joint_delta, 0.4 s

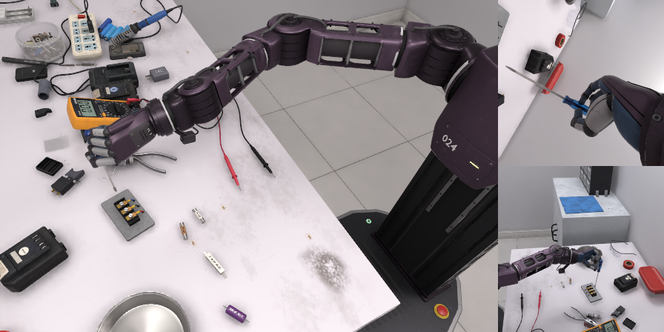R joints 85 43 -85 73 18 -34 -6, 746 -280 953, 74 -61 -28, 65 76 5, 3, tips 15 28 90, 16 50 91, 5 37 53, -8 34 48, -17 32 47. Torso joints 522. Camera 732 208 1437, -34 -54 -77, -88 46 7

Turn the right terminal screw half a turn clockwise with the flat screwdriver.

R445524519538400565518497t501508496i500493496m500500500r500500500l500500500
